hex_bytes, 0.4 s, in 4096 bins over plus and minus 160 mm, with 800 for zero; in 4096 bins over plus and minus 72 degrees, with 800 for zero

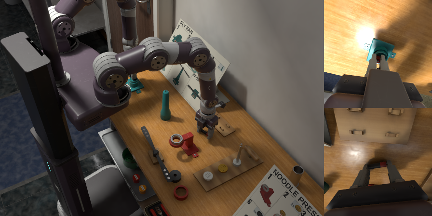R 196 1306 1089, 0 100 0, 73 0 -68, 49. L -153 1255 1428, -1 100 0, 62 0 -79, 12. Base. Camera 2121, 0 72 69, 100 0 0

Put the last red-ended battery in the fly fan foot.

8037FE8048008008004758087FE808800800800BFF800800800
